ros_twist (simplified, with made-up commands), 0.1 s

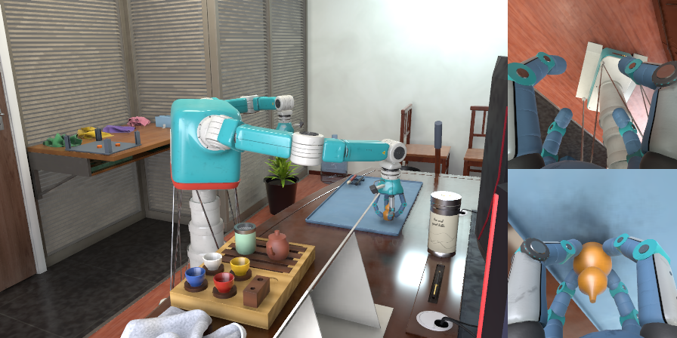R 568 -469 24, 0 1 -100, 29 96 1, 32, tips 0 -22 122, 23 0 122, 0 23 122, -23 0 122. L 403 223 108, 0 1 -100, 86 -51 0, 68, tips 0 41 123, 41 0 123, 0 -41 123, -41 0 123. Base. Camera -110 -1718 564, 18 95 -26, 98 -19 -3

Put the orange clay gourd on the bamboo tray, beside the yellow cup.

right_twist: {linear: {x: -0.022, y: -0.019, z: 0.064}, angular: {x: 0.00, y: 0.02, z: -0.08}}
right_gripper: {position: 0.018}
right_thumb: {thumb_x: 0.000, thumb_y: 0.000, thumb_z: 0.000}
right_index: {index_x: 0.000, index_y: 0.000, index_z: 0.000}
right_middle: {middle_x: 0.000, middle_y: 0.000, middle_z: 0.000}
right_ring: {ring_x: 0.000, ring_y: 0.000, ring_z: 0.000}
left_twist: {linear: {x: 0.000, y: 0.000, z: 0.000}, angular: {x: 0.00, y: 0.00, z: 0.00}}
left_gripper: {position: 0.068}
left_thumb: {thumb_x: 0.000, thumb_y: 0.000, thumb_z: 0.000}
left_index: {index_x: 0.000, index_y: 0.000, index_z: 0.000}
left_middle: {middle_x: 0.000, middle_y: 0.000, middle_z: 0.000}
left_ring: {ring_x: 0.000, ring_y: 0.000, ring_z: 0.000}
cmd_vel: {linear: {x: 0.000, y: 0.000}, angular: {z: -0.01}}
